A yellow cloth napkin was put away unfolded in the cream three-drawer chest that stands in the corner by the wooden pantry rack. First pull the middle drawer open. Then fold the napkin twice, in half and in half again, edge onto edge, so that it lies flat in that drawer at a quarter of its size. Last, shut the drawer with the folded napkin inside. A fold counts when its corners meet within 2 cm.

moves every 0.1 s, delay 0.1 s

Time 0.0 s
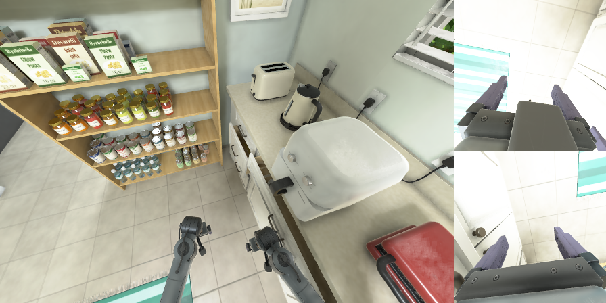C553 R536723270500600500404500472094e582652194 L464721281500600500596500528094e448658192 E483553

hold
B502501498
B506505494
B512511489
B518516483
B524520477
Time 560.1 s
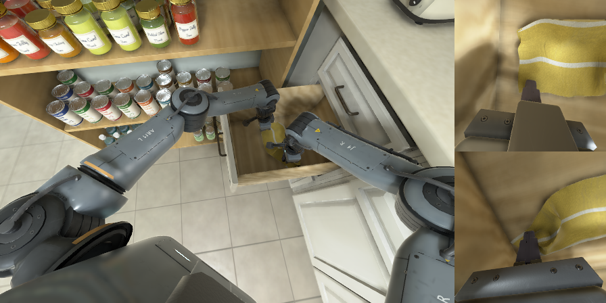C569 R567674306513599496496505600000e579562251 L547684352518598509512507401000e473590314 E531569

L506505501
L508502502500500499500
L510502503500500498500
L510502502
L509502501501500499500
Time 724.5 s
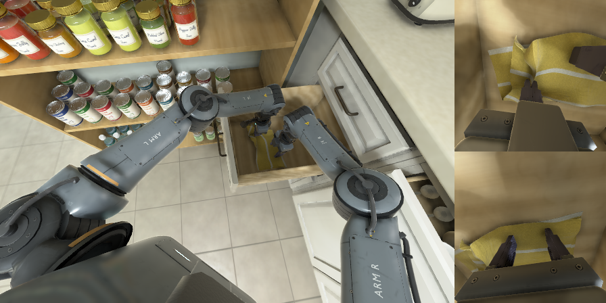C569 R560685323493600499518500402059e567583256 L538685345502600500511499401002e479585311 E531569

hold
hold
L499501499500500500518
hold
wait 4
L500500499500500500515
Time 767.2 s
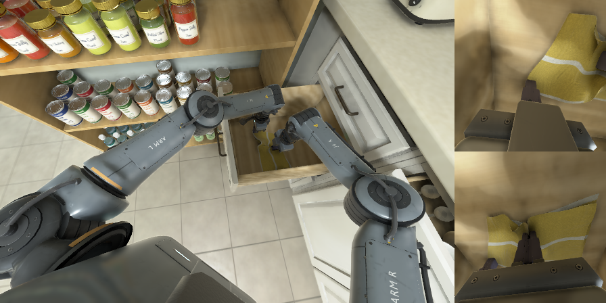C569 R559684324490599506518508402002e574583253 L537685351500600503511503401000e481586309 E531569

hold
hold
L497505500
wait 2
L497502500
L497498499
L498492499501500500500e493488508
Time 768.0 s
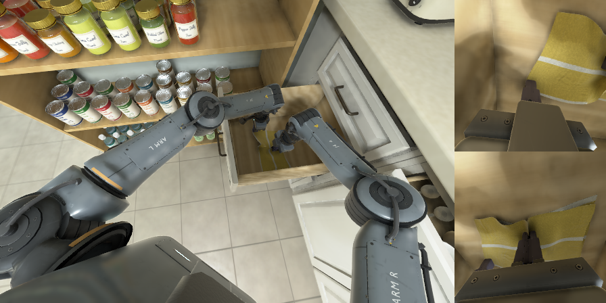C569 R559684324490599506518508402002e574583253 L536685351500600503511503401000e481586309 E531569

R500500500 L499485499501500499540
R500500501500500501500 L500482496500500499540
R500500500500500502500 L501482491498500499540
R501500500500500502500 L503484485498500498540
R501500500500500503500 L503486481498500497540
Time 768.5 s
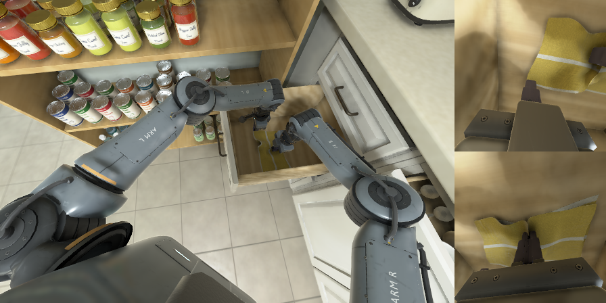C569 R559685324488599506518508402002e574583253 L536678348502600503511502401000e474578315 E531569

R500500500 L503488479498500498540
R500500500500500502500 L503491478498500498534
L504495476
L504498476
R500500500 L505501477
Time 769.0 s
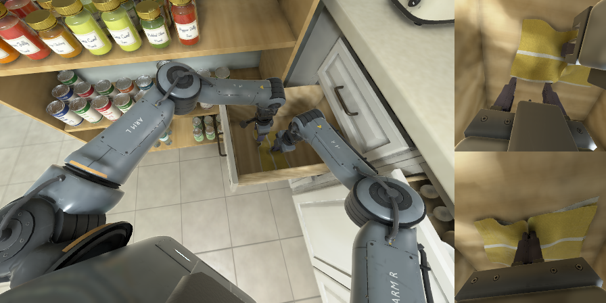C569 R559684324484599505518508402002e574584253 L538673336505600500511500401056e469575319 E531569

L504502478
L503504482
L502506486
L502505490
L502503494
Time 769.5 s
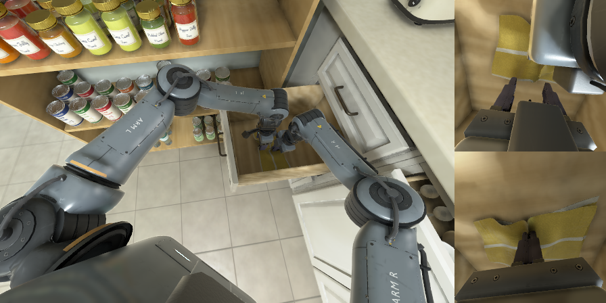C569 R559684324484599505518508402002e574584253 L540674326505600500511500401056e469577318 E531569

L501502497
hold
hold
hold
L500499502502500500538e500495500
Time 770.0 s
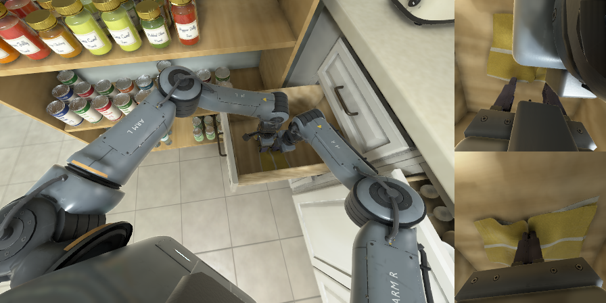C569 R559684324484599505518508402002e574584253 L540675325505600500511499401056e469577318 E531569

L500499503504500500500
L499500505506500500500
L499500507508500499500
L499499507508500499500
L500499507508500499500
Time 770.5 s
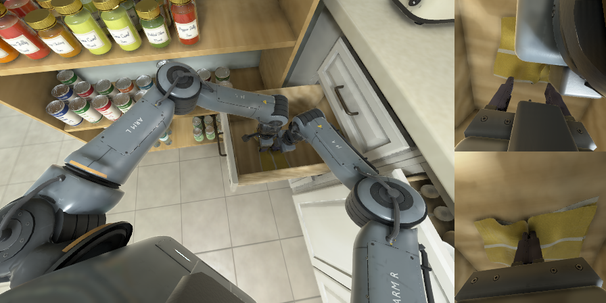C569 R559684324484599505518508402002e575583253 L540674328506599513511512401089e469575319 E531569

L500500507509500499500
L499501507508500500500
L499505506506500500500
L500510505505501500500
L500513504
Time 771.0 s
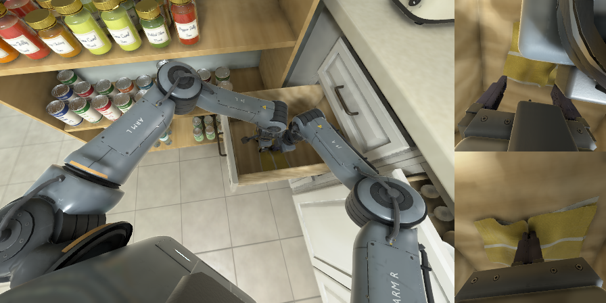C569 R559684324484599505518508402002e574583253 L540677332507597525510524404094e470576318 E531569

L500514503501500500500
L500513502
L500510499
L502506496501500499500
L503503494501500498500
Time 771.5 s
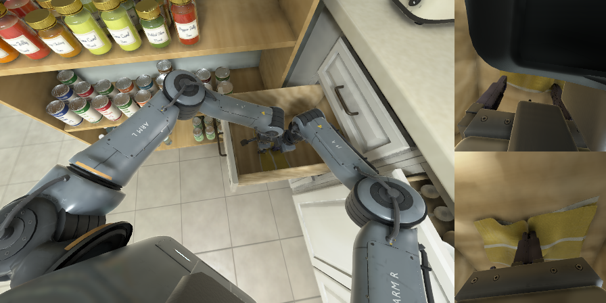C569 R559684324484599505518508402002e574583252 L540682332507596526510525404093e471579317 E531569

L503503492500501497500
L503503490500501497500
L503503490501501497500
L504503491501501497500e498498501
L504503492501501497500
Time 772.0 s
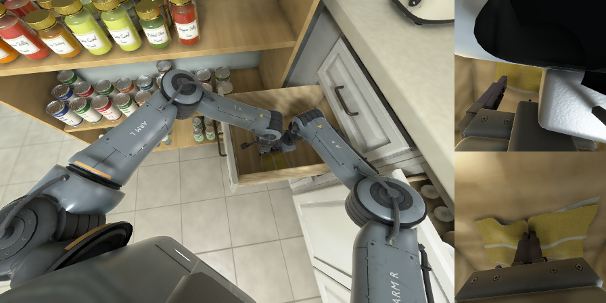C569 R559684324484599505518508402002e574584252 L542682328514595526510525404093e469579318 E531569

L503503494501500498500
hold
hold
hold
L500500497506500500495
L500498496512500501485
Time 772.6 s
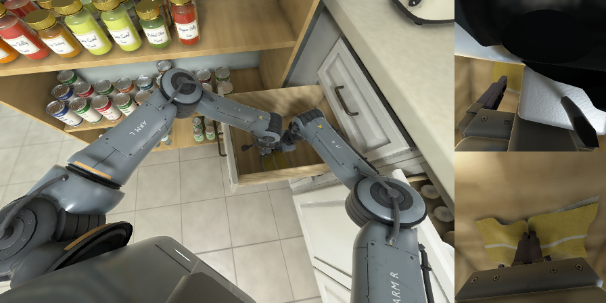C569 R559684324484599505518508402002e574583252 L543682327515595528511526404094e470579318 E531569

L500498495513500502500
L500500494511500502475
L500501496507500501500
L501501496503500500500
L500503495
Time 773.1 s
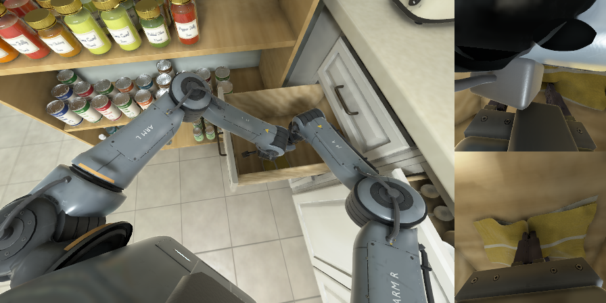C569 R559684324484599505518508402002e574583253 L543681325513589544510543410068e475579315 E531569

L500504494
hold
L500504496
hold
L499504497
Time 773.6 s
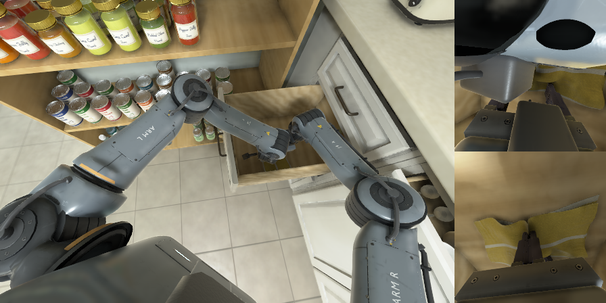C569 R559684324484599505518508402002e574583252 L543681323513589544510543410068e476579314 E531569

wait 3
L499505498497500500500
L499507498492500499500
L499508499489499499500
L498508500487498498500
L498508499486498498500
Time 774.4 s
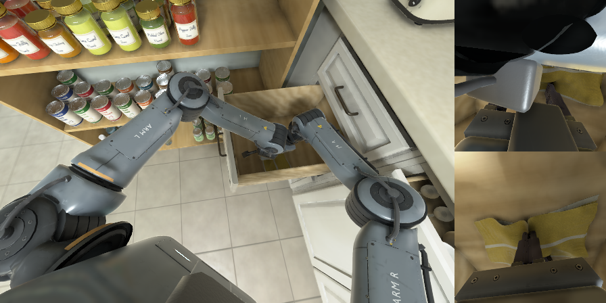C569 R559684324484599505518508402002e574583252 L543682324514593533511532406068e471580317 E531569

L498508499486498498500
L498508499487498498500
L498507499489498498500
L499507499490499498500
L499506498491500498500e495503502
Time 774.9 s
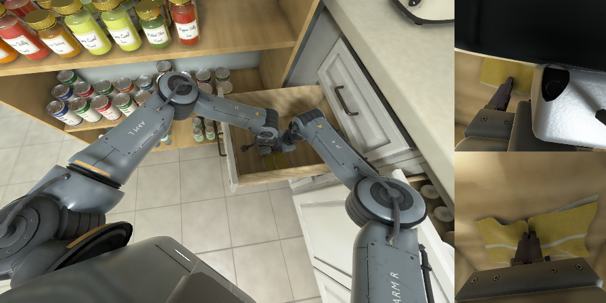C569 R559684324484599505518508402002e574583252 L543684324517598511516508402068e465583319 E531569

L499505499494500499500
L499504499497500499500
hold
L499504499499500500500
hold
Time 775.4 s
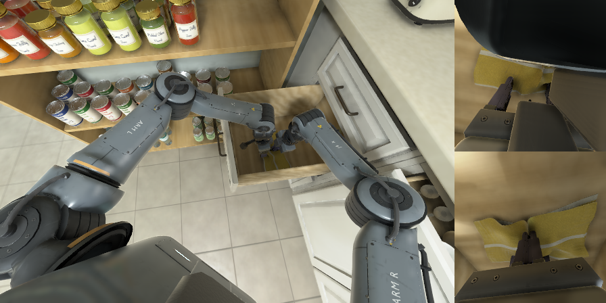C569 R559684324484599505518508402002e574584252 L543685324519598504516501401068e464583320 E531569

hold
L499504499499500500510
R499500500500500501500 L499504499499501500518
R499500501 L499504500
R499500502500500501500 L500504501498501500524
R499500502500500501500 L499504502
